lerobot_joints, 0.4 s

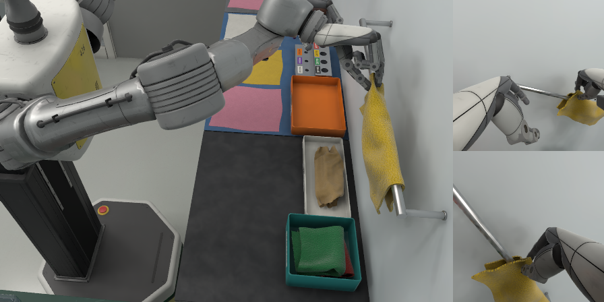R joints 117 37 -103 98 47 -89 89, 765 -58 483, 46 -47 -75, 85 -2 53, 0, tips 17 42 134, 17 60 135, 7 48 68, -11 46 61. L joints 116 75 -113 105 -137 6 -46, 692 146 433, 24 -82 -52, -97 -16 -21, 36, tips 13 -15 134, 16 -87 135, 7 -47 80, -11 -43 71. Torso joints 702. Base. Camera 525 -720 1036, -5 64 -77, 100 7 0
{"right_j1.pos": 117.1, "right_j2.pos": 37.4, "right_j3.pos": -103.4, "right_j4.pos": 98.0, "right_j5.pos": 47.4, "right_j6.pos": -88.6, "right_j7.pos": 89.4, "right_grip.pos": 0, "right_thumb_x.pos": 17.1, "right_thumb_y.pos": 41.8, "right_thumb_z.pos": 133.8, "right_index_x.pos": 17.4, "right_index_y.pos": 59.7, "right_index_z.pos": 135.3, "right_middle_x.pos": 7.2, "right_middle_y.pos": 48.2, "right_middle_z.pos": 68.3, "right_ring_x.pos": -11.0, "right_ring_y.pos": 46.1, "right_ring_z.pos": 60.5, "left_j1.pos": 116.4, "left_j2.pos": 75.3, "left_j3.pos": -112.8, "left_j4.pos": 104.7, "left_j5.pos": -136.8, "left_j6.pos": 5.6, "left_j7.pos": -45.9, "left_grip.pos": 35, "left_thumb_x.pos": 12.7, "left_thumb_y.pos": -14.8, "left_thumb_z.pos": 134.1, "left_index_x.pos": 16.3, "left_index_y.pos": -87.1, "left_index_z.pos": 135.2, "left_middle_x.pos": 7.0, "left_middle_y.pos": -46.8, "left_middle_z.pos": 79.7, "left_ring_x.pos": -10.8, "left_ring_y.pos": -43.3, "left_ring_z.pos": 71.0, "t1.pos": 701.8, "forward.pos": 0.0, "left.pos": 0.0, "turn_left.pos": 0.0}

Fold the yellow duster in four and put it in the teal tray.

{"right_j1.pos": 117.4, "right_j2.pos": 39.7, "right_j3.pos": -99.2, "right_j4.pos": 95.0, "right_j5.pos": 54.1, "right_j6.pos": -83.7, "right_j7.pos": 83.2, "right_grip.pos": 0, "right_thumb_x.pos": 18.0, "right_thumb_y.pos": 57.3, "right_thumb_z.pos": 128.0, "right_index_x.pos": 20.3, "right_index_y.pos": 43.1, "right_index_z.pos": 128.5, "right_middle_x.pos": 7.2, "right_middle_y.pos": 48.2, "right_middle_z.pos": 67.4, "right_ring_x.pos": -11.0, "right_ring_y.pos": 45.7, "right_ring_z.pos": 60.4, "left_j1.pos": 124.4, "left_j2.pos": 69.0, "left_j3.pos": -121.2, "left_j4.pos": 99.2, "left_j5.pos": -132.4, "left_j6.pos": 1.0, "left_j7.pos": -42.3, "left_grip.pos": 36, "left_thumb_x.pos": 13.0, "left_thumb_y.pos": -14.8, "left_thumb_z.pos": 134.1, "left_index_x.pos": 16.4, "left_index_y.pos": -87.4, "left_index_z.pos": 135.3, "left_middle_x.pos": 6.9, "left_middle_y.pos": -46.8, "left_middle_z.pos": 79.8, "left_ring_x.pos": -10.8, "left_ring_y.pos": -43.3, "left_ring_z.pos": 71.1, "t1.pos": 701.8, "forward.pos": 0.1, "left.pos": -0.1, "turn_left.pos": 0.0}
